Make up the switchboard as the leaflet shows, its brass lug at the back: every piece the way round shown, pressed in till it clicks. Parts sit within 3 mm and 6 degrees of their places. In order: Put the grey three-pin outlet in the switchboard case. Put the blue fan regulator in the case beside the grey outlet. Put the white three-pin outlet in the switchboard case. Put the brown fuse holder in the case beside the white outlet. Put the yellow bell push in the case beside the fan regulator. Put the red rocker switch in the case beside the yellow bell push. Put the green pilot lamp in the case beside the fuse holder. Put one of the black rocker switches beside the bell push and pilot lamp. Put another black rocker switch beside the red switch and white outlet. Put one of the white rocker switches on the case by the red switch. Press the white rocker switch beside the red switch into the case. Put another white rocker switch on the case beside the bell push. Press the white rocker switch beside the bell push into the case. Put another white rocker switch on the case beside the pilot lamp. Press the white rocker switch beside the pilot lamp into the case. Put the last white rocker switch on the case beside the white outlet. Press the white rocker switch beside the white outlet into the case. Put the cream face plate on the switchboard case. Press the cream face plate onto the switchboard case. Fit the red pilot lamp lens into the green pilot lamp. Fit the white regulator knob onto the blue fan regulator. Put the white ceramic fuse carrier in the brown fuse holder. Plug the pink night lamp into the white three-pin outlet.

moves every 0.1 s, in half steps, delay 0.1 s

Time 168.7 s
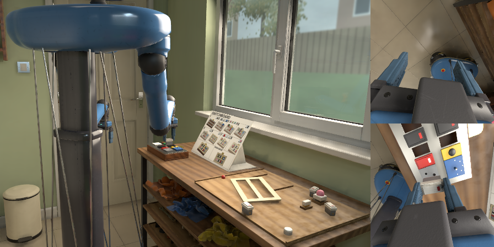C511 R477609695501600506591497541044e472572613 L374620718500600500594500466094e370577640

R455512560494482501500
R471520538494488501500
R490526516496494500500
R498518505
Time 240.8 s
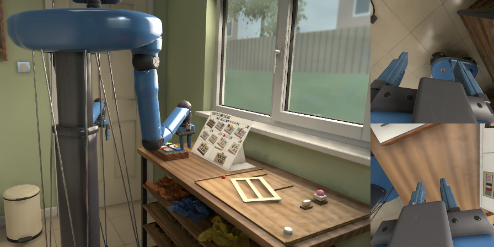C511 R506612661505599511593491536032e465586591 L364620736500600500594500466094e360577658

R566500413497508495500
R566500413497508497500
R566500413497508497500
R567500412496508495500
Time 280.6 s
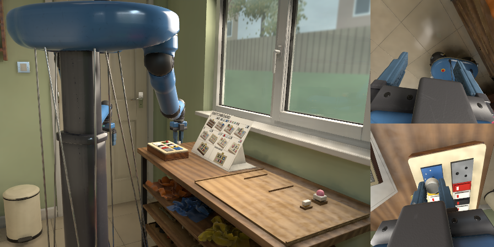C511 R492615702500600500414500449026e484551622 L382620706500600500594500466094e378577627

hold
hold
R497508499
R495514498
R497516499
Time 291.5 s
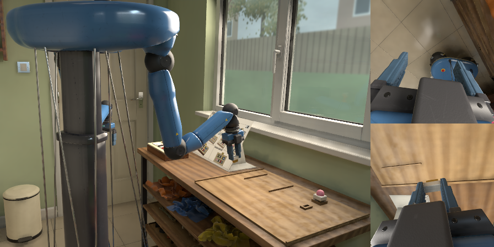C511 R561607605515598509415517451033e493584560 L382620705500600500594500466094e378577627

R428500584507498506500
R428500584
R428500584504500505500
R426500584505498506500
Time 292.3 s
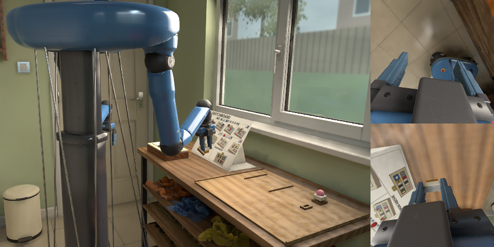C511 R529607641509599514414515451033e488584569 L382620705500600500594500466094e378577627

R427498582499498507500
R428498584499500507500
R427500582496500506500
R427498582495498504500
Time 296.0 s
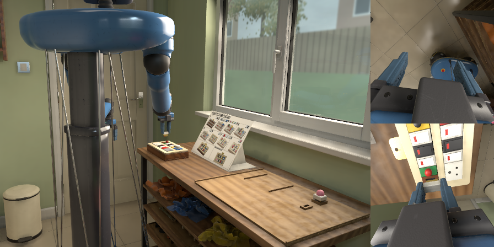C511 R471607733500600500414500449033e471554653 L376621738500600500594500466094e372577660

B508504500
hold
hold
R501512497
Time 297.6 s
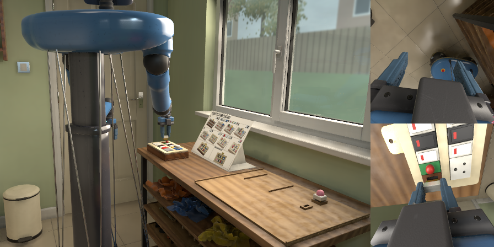C511 R470615737500600499414500449033e471554657 L376620742500600500594500466094e371577664

R499516498
R500514500
R500514500
R501514497
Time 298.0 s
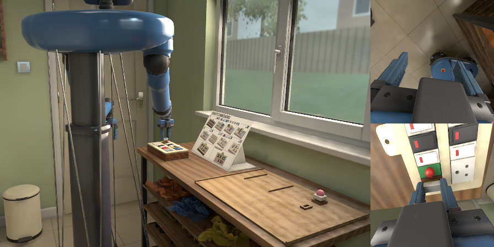C511 R470619737500600500414500449033e470554657 L376620742500600500594500466094e371577664

R503510497497500499500
hold
hold
R501514497
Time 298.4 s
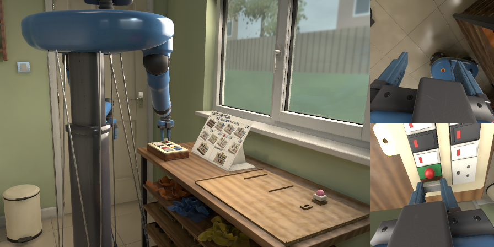C511 R470620737500600499414500449033e470553658 L376620742500600500594500466094e371577664

R502522495
R502526495
R502532495
R502526495
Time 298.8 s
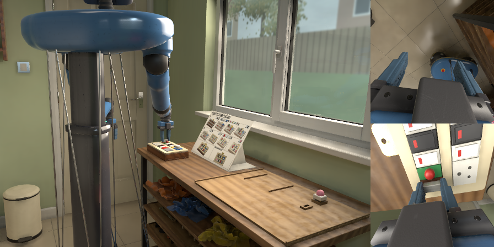C511 R470622737500600500414500449033e470552658 L376620742500600500594500466094e371577664

hold
hold
R502516495
R502506495
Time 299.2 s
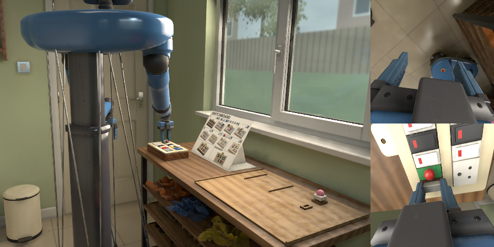C511 R470622737500600500414500449033e470552659 L376620742500600500594500466094e371577664

R502500495
R502496495
hold
hold
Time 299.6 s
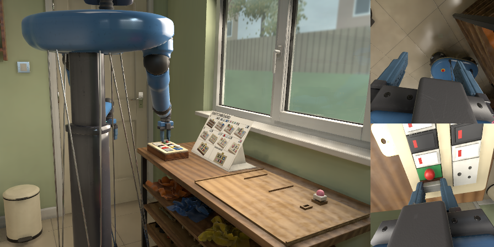C511 R470622737500600499414500449033e470553658 L376621742500600500594500466094e371577664

R501496497500500500516
hold
hold
hold
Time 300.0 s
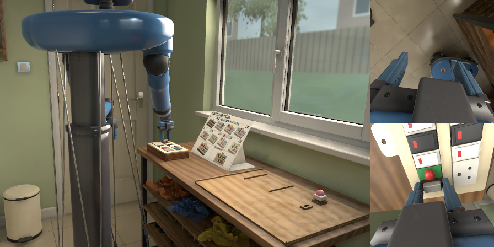C511 R470621737500600500414500449048e470553657 L376620742500600500594500466094e371577664

R501496497
R500486500
R500472500
R500462500
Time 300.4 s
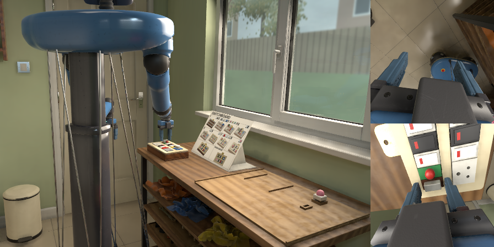C511 R471619737500600500414500449049e471554657 L376620742500600500594500466094e371577664

R499462498
R499476498
R500492500
hold
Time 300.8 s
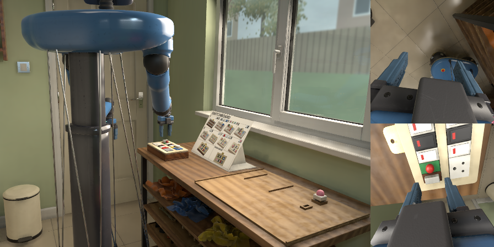C511 R470613737500600500414500449049e470554657 L376620742500600500594500466094e371577664

hold
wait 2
R499498498
hold
hold
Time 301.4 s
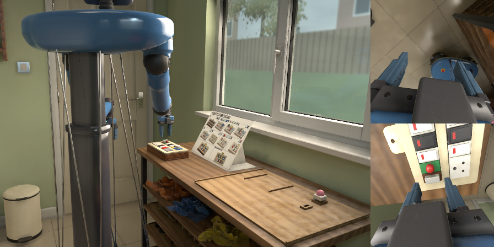C511 R470613737500600499414500449049e470554657 L376620742500600500594500466094e371577664

hold
B499498500
R500498500 B493492500
B486483500
R502496495500500500500 B478475500
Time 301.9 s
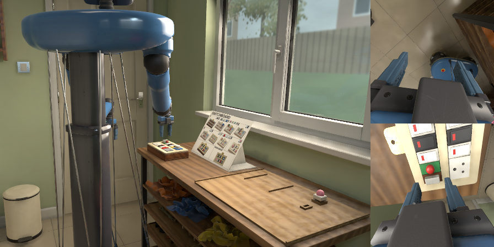C511 R471613736500600499414500449049e471554655 L377621741500600500594500466094e372577662

B472468500
B468463500
B467460500
B467461500
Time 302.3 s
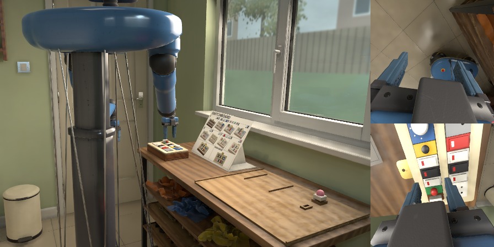C511 R480612720500600499414500449049e480553640 L386620725500600500594500466094e381577647

B468463500
B471466500
B476472500
B482479499
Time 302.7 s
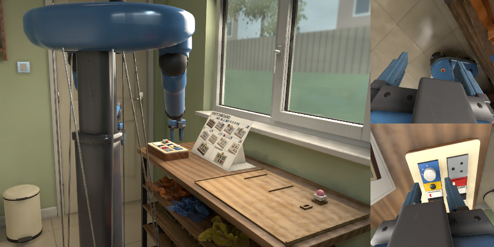C511 R491613701500600499414500449049e491554621 L397620706500600500594500466094e392577628

B489487499
hold
hold
hold
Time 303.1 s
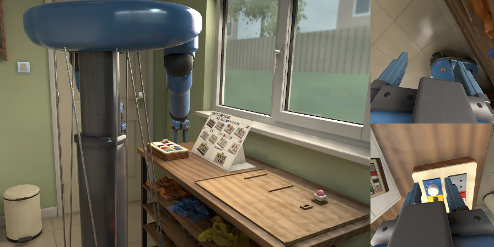C511 R496612693500600500414500449049e495554614 L401620698500600500594500466094e396577621

hold
hold
hold
hold
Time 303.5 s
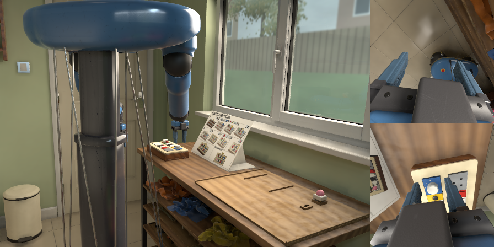C511 R495613694500600499414500449049e495554614 L401621700500600500594500466094e396577621

hold
hold
hold
R524498476
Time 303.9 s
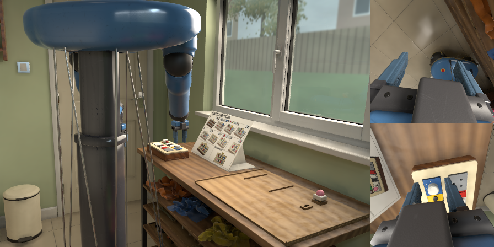C511 R495613694500600499414500449049e495554614 L401620699500600500594500466094e396577621

R547498450
R564500433503500501500
R572500427
R573502425502500499500
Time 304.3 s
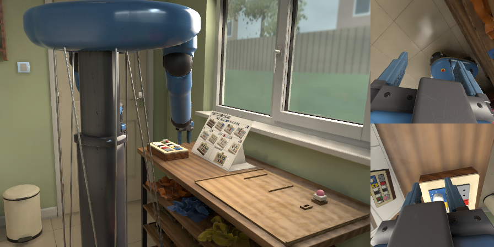C511 R504612685500600500414500449049e499563606 L401620699500600500594500466094e396577621

R574502426
R573500425501500497500
R573500425502500499500
R575500424504500498500
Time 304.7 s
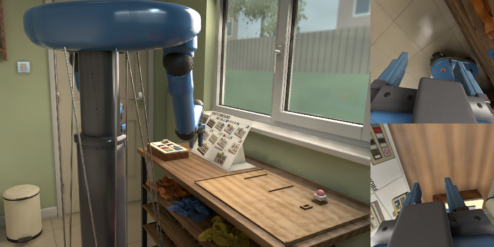C511 R520612669501600502414502449049e504573591 L401620699500600500594500466094e396577621

R576500426
R574500426503502497500
R574500426
R573500425501500497500
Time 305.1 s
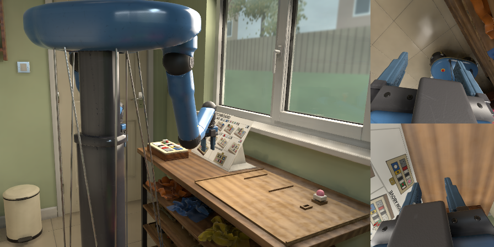C511 R537612652502600505414504449049e508579578 L401620699500600500594500466094e396577621

R574500426500500496500
R574500426500500496500
R573500425500500496500
R573500425
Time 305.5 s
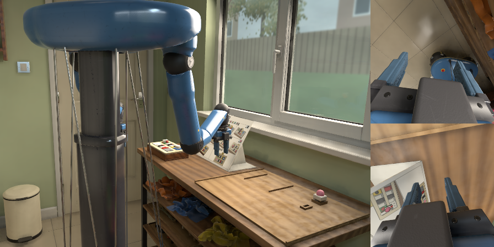C511 R553612636504600507414507449049e511582569 L401620699500600500594500466094e396577621

R573500425
R573500425497500497500
R573500425
R574498426497502497500
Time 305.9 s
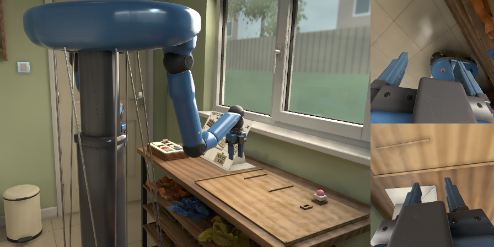C511 R569612619506600506414508449049e513583562 L401620699500600500594500466094e396577621

R574498426
R573500425497500499500
R573500425496500500500
R573498425496500500500
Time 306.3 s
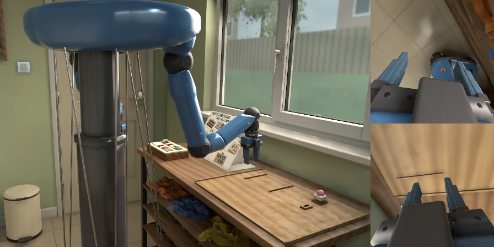C511 R586612602507600505414508450049e519582559 L401620699500600500594500466094e396577621

R573498425496500502500
R573500425496500502500
R573500425496500502500
R571498425496500502500
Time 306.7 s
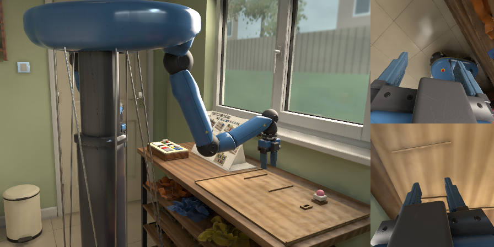C511 R602612585505600502414505449049e528579557 L401620699500600500594500466094e396577621

R571498425497502503500
R571498425
R572498427499500503500
R572500427
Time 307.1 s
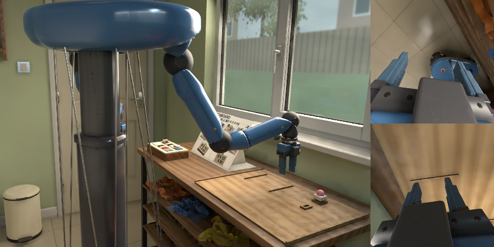C511 R618612569502600501414502450049e541574553 L401620699500600500594500466094e396577621

R570500428498500501500
R565502431
R559506438500500500500
R549514449
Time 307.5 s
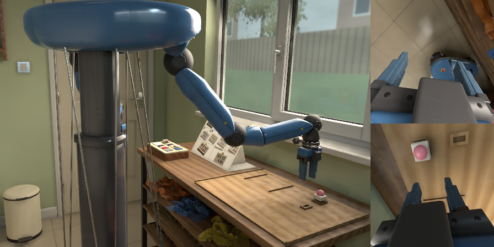C511 R634613553500600500414500450049e554565548 L401620699500600500594500466094e396577621

R538518463
R520514482
hold
hold
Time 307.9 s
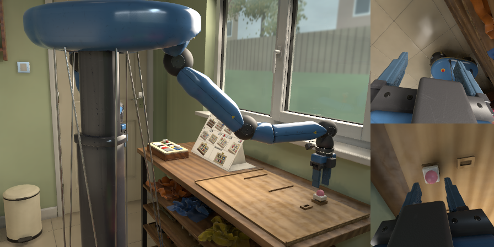C511 R642616544500600500414500450049e562557544 L401620699500600500594500466094e396577621

hold
R502510499498504501500
R504522498498508501500
R504528498
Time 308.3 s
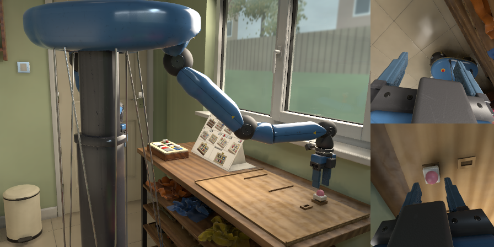C511 R642617544500600500413500451049e562557544 L401620699500600500594500466094e396577621

R502530499
R500530500
R500530500
R500528500
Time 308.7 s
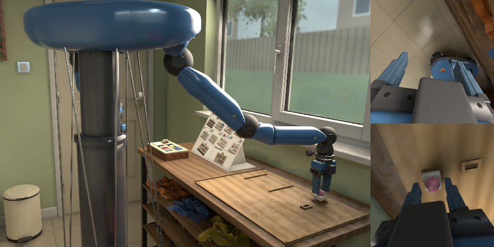C511 R642624544500600499412500453049e563556544 L401620699500600500594500466094e396577621

R499522498
R499514498
R500504500
hold
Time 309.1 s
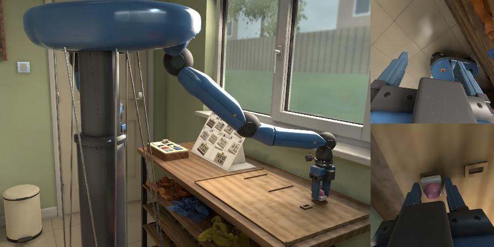C511 R642629544500600499412500453049e564555544 L401620699500600500594500466094e396577621

hold
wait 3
R501500497
hold
hold
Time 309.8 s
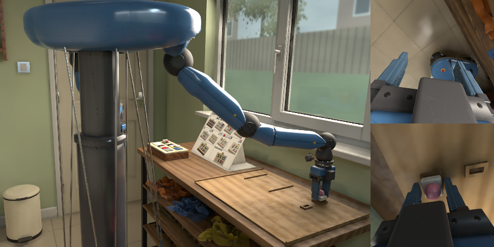C511 R643629544500600499412500453049e564555544 L401620699500600500594500466094e396577621

hold
R500500500500500500460
R500500500500500500460
R500500500500500500460
hold
R500498500500500500462
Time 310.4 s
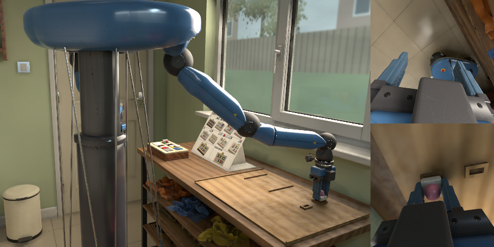C511 R643629544500600499412500453037e564555544 L401620699500600500594500466094e396577621

hold
R500492500
R500480500
R500468500
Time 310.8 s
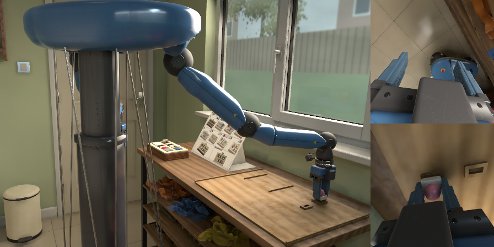C511 R643628544500600499412500453037e564555544 L401620699500600500594500466094e396577621

R500462500
R500456500
R500448500
R499450498
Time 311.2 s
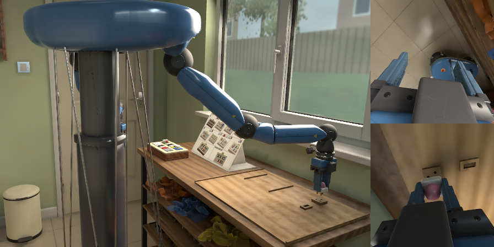C511 R643619544500600499412500453037e563556544 L401620699500600500594500466094e396577621

R499460498
R500476500
R500490500
hold
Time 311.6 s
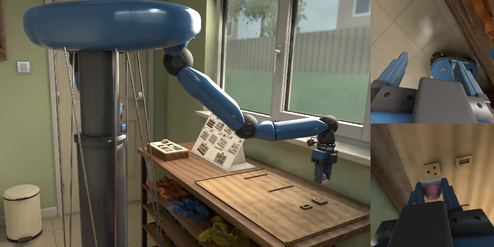C511 R643612544500600499412500453037e563556544 L401620699500600500594500466094e396577621

hold
R483486516501500497500
R466474536500500496500
R447478553500500496500
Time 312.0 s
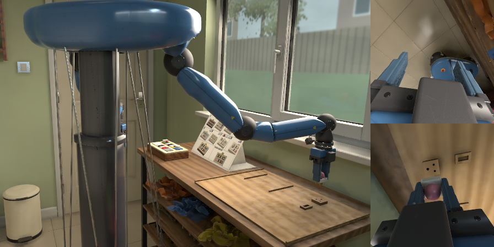C511 R640610546502600500412501453037e561558545 L401620699500600500594500466094e396577621

R435486565502500495500
R430494572502500495500
R429498575502500495500
R427500575502498495500
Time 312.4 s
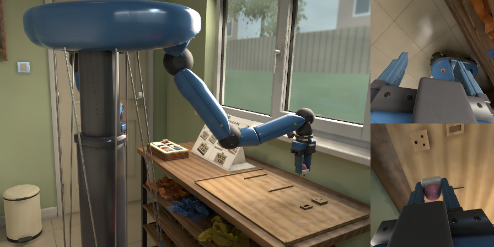C511 R626607561506600500412506453037e548569550 L401620699500600500594500466094e396577621

R424502574504498494500
R426500574505500496500
R427500575505500496500
R425500576505498496500
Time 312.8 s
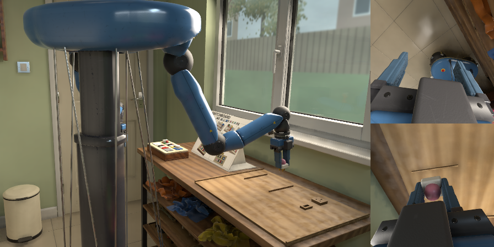C511 R610607577511599503413511452037e534577555 L401620699500600500594500466094e396577621

R425500576505498497500
R427500575506500499500
R427500575506500499500
R425500576
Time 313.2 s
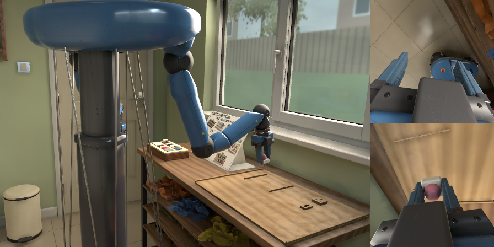C511 R593607594514599506414515452037e522581557 L401620699500600500594500466094e396577621

R425500576505498502500
R424500574507498501500
R424500574507498501500
R425498576506498504500
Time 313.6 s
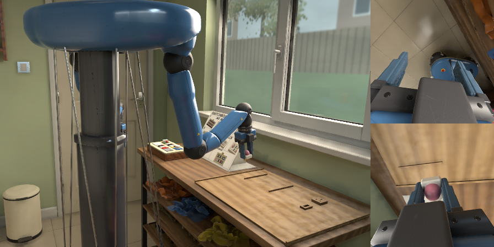C511 R577607611514599510414517452037e514583559 L401620699500600500594500466094e396577621

R425498576504500505500
R424500574503500505500
R424500574503498505500
R424498574503498505500
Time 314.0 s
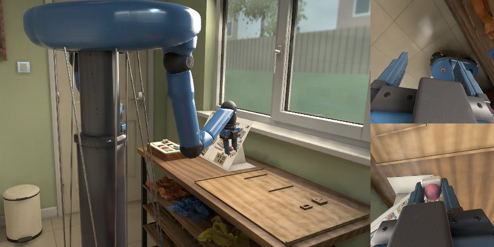C511 R560607628511599513414516452037e510583562 L401620699500600500594500466094e396577621

R424498574503498505500
R426498574501498506500
R426500574499500507500
R424500574498500505500
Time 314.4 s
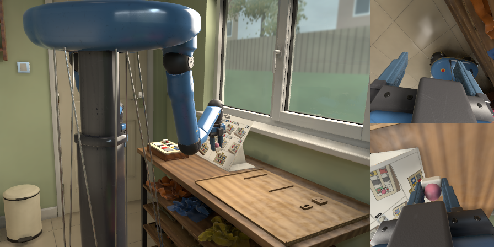C511 R543607644507599513414512451037e508582569 L401620699500600500594500466094e396577621

R424498574498498505500
R424498574498498505500
R425498572495500504500
R425498572495500504500
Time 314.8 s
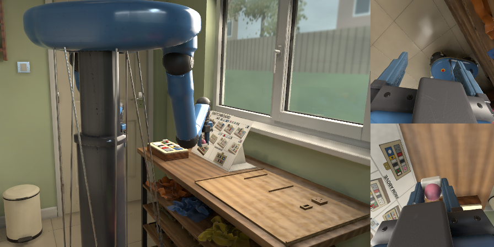C511 R526607661503599510414508450037e506578581 L401620699500600500594500466094e396577621

R424498574495498504500
R425498572495498503500
R425498572495500503500
R426498574495500503500
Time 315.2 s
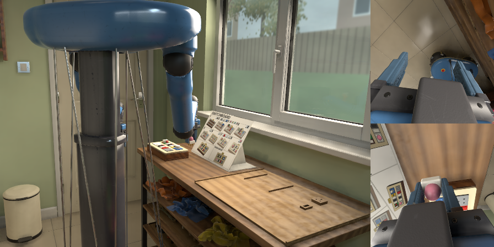C511 R509607677501600505414504449037e501571595 L401620699500600500594500466094e396577621

R427498571495498503500
R435498560496498500500
R449498548496500500500
R473496528
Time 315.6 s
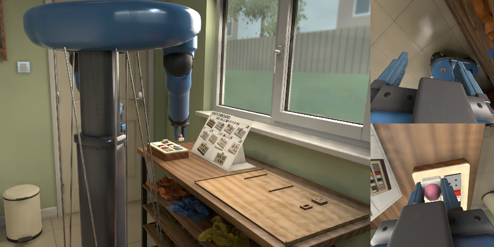C511 R494607691501600500414501449037e495558610 L401620699500600500594500466094e396577621

hold
hold
R501500497
hold
